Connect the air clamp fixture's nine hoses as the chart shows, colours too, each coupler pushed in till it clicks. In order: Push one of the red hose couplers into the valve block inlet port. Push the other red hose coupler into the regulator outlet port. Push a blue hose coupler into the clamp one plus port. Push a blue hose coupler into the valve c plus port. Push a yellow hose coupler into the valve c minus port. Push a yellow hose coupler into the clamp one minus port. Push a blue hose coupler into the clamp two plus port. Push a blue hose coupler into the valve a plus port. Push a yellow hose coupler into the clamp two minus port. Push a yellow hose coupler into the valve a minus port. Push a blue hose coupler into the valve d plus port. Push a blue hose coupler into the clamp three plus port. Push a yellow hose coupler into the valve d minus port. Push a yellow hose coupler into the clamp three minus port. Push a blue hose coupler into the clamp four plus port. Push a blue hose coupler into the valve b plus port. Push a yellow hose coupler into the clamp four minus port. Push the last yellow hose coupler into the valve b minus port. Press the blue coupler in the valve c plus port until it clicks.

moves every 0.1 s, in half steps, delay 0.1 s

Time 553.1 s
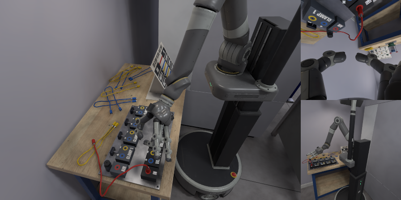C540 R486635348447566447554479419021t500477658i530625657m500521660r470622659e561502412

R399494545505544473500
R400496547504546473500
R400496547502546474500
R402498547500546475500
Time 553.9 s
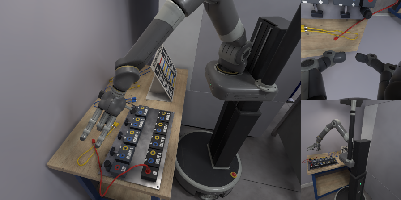C540 R442633369455588485479474406021t500477658i530625657m500521660r470622659e547512411

R409504544497544478500
R420516538497544478500
R434534529495544479500
R452558521493546479500
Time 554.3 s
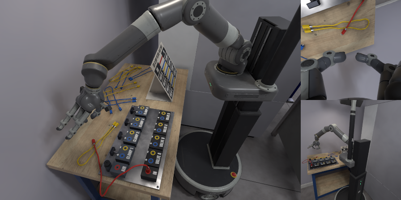C540 R424636379469595496444478420021t500477658i530625657m500521660r470622659e533527408

R469580515492546477500
R483594506492544477500
R489598504493542479500
R492592503492534484500
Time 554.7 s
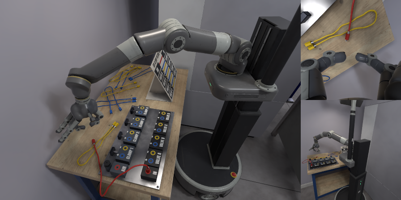C540 R418655381486599499417488446021t500477658i530625657m500521660r470622659e520552407

R494580502494524489500
R496556501496514495500
R498532501
R498514501
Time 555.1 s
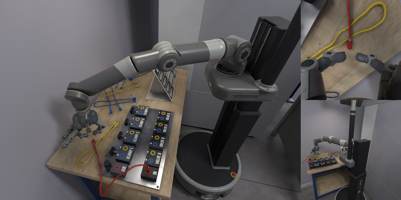C540 R417670382494600498408493460021t500477658i530625657m500521660r470622659e514574409

hold
hold
hold
R508508480t500501500m500499500r500503497
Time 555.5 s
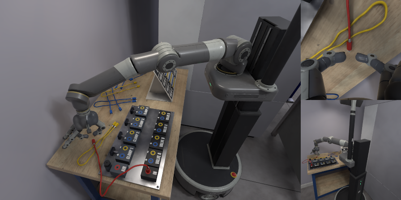C540 R417671382493600497409493460021t500477658i530625657m500521660r470622659e513575409

R517520463499498498500t500504500m500495500
R519528457
R515530465497498499500t500504500m500496500r500503497
R508528480t500503498i500498502m500494497r500502498
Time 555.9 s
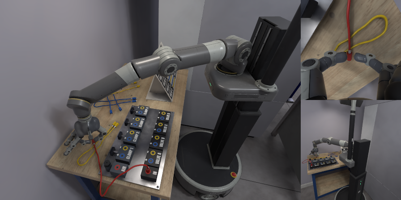C540 R420676374494600497409493459014t500480658i530625657m500517660r470622660e514578406

R502526495t500501500i500499500m500499500r500503497
R502522499t500502499i500498502m500495498r500503498
R500512500t500506497i500493506m500489495r500499500
Rt500501500i500501499m500502501r500504496
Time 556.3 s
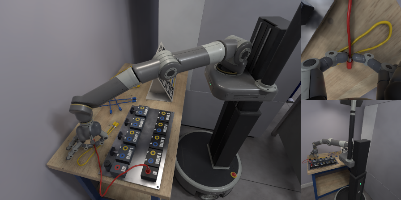C540 R421681373494600496409493459007t500482657i530624658m500513658r470622660e514582406

hold
Rt500498502r500504497
R500500500
Rt500503501m500496501
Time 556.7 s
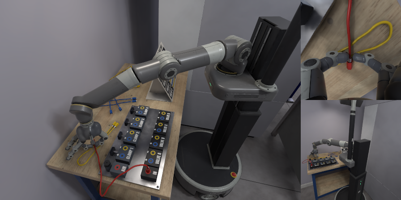C540 R421681373494600496409493459008t500483657i530624657m500515659r470625656e514583406

R500502500t500505500
R499504503t500505500m500495500
Rt500505500m500495500
Rt500504500m500495500
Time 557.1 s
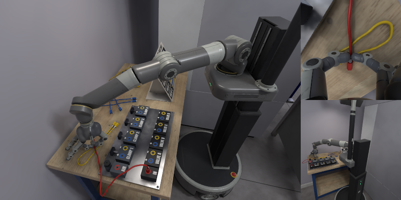C540 R421682373494600496409493459000t500487658i530624657m500511660r470625657e514583406

R500500500t500504500m500495500
Rt500500499m500493499
Rt500506496i500497503m500488493r500498502
Rt500513491i500494505m500479485r500495505
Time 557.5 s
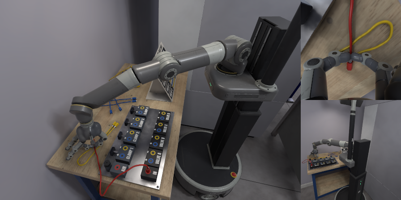C540 R421682373494600496409493459000t500488659i530624657m500509662r470625657e514584406

Rt500519487i500493506m500472478r500491507
R500500500i500492506r500491507
R500494500i500492506r500492506
R500490500i500492506r500492505
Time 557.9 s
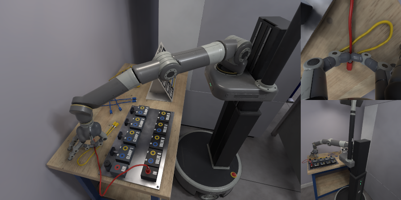C540 R421682373494600496409493459000t500488659i530616664m500508661r470616664e514584406

R500480500i500492505r500492505
R502474499i500492505r500492505
R500464500i500492505r500492505
R500462500i500492505r500492505
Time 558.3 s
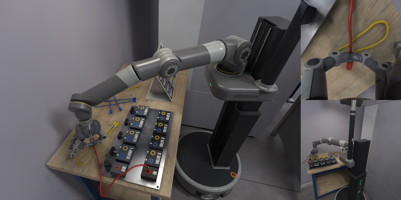C540 R421677373494600496409493459000t500488659i530606670m500508661r470606671e514580406

R501468502i500492504r500492504
R503478501i500494503
R500488500i500495502
Ri500496502r500497501
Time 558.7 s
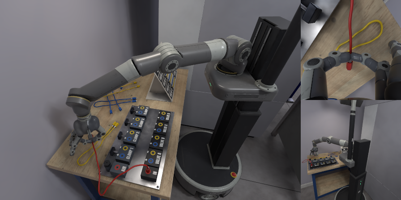C540 R421671373494600496409493459000t500488659i530598675m500508661r470597675e515574405

R500500500i500497501
hold
hold
hold
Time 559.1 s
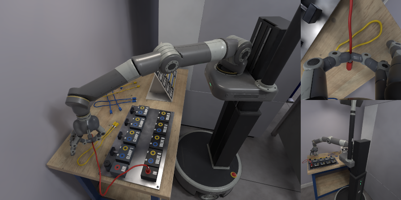C540 R421671373494600496409493459000t500488659i530594676m500508661r470595676e515574405

R510480492490498495500
R520458485477496489500
R529436479467494484500
R537430472459492478500
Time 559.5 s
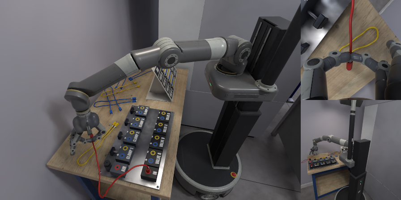C540 R424665370500599485410493458000t500488659i530594676m500508661r470595676e515569408

R542436462454492476500
R550450455451492475500
R560470448451492475500t500519487e490498537
R566486441450492473500e490514531
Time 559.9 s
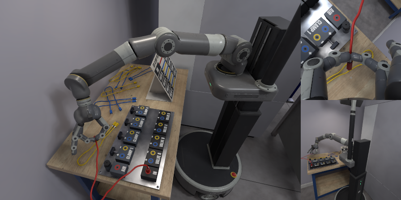C540 R434652360518587453411493455000t500488659i530594676m500508661r470595676e513562418

R571496437452492472500
R570496438452492472500m500471478
R568492439452494472500
R565488442455494473500
